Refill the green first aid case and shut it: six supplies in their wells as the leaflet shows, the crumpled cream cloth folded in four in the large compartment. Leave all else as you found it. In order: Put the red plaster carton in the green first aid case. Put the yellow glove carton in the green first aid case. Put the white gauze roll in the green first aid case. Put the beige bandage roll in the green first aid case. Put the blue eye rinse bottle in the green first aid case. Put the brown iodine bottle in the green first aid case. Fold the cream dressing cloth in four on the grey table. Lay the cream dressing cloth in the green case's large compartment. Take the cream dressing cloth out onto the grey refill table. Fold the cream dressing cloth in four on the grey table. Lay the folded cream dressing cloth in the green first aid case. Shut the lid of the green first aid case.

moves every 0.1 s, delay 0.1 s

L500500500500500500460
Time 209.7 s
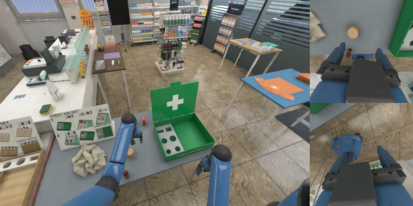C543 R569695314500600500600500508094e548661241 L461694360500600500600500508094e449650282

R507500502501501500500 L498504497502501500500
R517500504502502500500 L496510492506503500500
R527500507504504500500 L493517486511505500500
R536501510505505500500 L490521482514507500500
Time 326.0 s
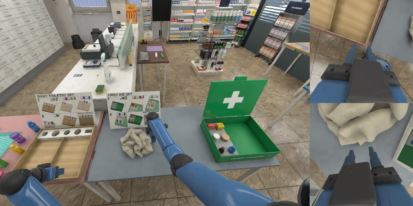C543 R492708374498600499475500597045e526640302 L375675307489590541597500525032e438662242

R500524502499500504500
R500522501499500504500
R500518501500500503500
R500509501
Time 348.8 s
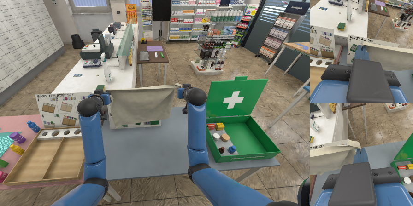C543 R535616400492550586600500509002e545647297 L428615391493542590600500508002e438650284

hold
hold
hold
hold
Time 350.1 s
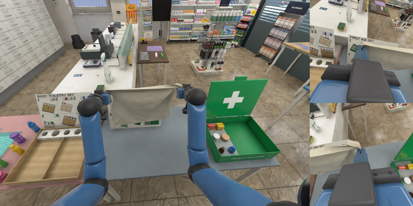C543 R535616400492551586600500509002e545647297 L428616391493543590600500508002e438650284

R508517502488500499500 L507510502486500499500
R509520502486501499500 L509512502483500499500
R509522501484501499500 L509513501482500498500
R509521500483500499500 L509512500481500498500
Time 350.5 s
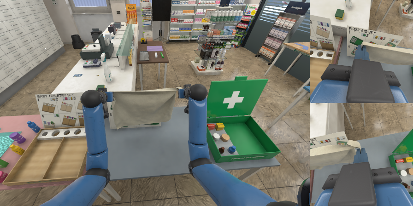C543 R538624400494566575600500508002e546644301 L431620391494562578600500508002e438645291

R509521500484500498500 L509512499481500499500
R509521500484500498500 L509511499482499499500
R509520499484500499500 L508511500482499499500
R509517499486500499500 L508510500483500498500
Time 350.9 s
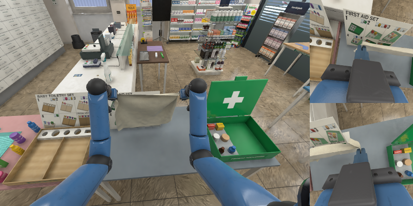C543 R542633401495583556600500509002e547639308 L435626392495581558600500508002e440637301

R507514500489500499500 L507508500487500499500
R505510500492501499500 L505505499491500499500
R502504499496501500500 L502502499495500499500
R501500499499500500500
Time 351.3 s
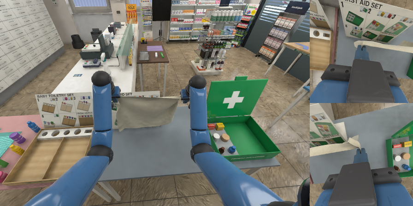C543 R544639400496590543600500508002e548635312 L438629391497590542600500508002e441630307

hold
hold
hold
hold
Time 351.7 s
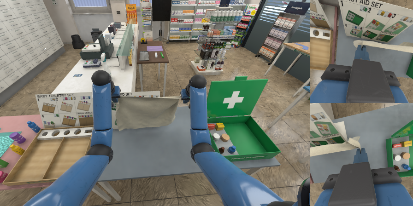C543 R545639401496590542600500509002e548635312 L438629392497591542600499508002e441630308

R500500499
hold
hold
hold
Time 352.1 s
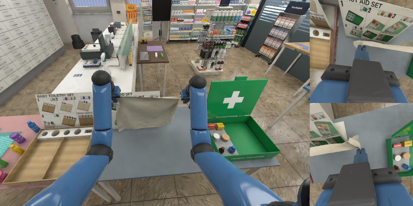C543 R544639400496590542600500509002e548635312 L438629392497591542600500508002e441630308

hold
hold
hold
hold
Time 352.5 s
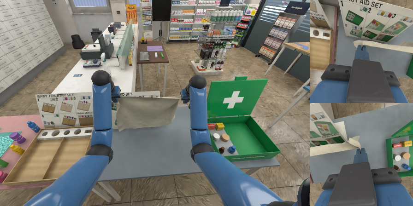C543 R544639400496590542600500509002e548635312 L438629392497591542600500508002e441630308

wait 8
R499512494 L499506493504499501500
R498524486 L499513485509499501500
R497532476 L498519476511500501500
R496534468 L496522468511500501500
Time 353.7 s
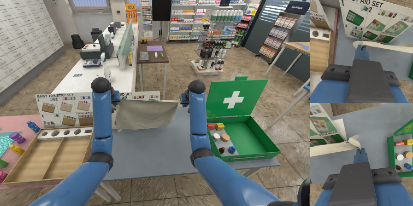C543 R544646396496590542600500509002e548639308 L437633387496587550600500508002e441636302

R494532461 L494524461507499501500
R493527457 L492525457503499500500
R493524455 L492525456500500500500
R493525455 L492526455498500500500
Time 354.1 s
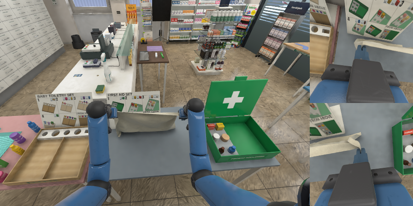C543 R541660379496590543600500509002e547651291 L435644370495582557600500508002e441651282

R495527456498500500500 L494528455497499500500
R497528456497500500500 L496531456495499500500
R499530457 L497532457494500499500
R500532458497501499500 L499533458493500499500
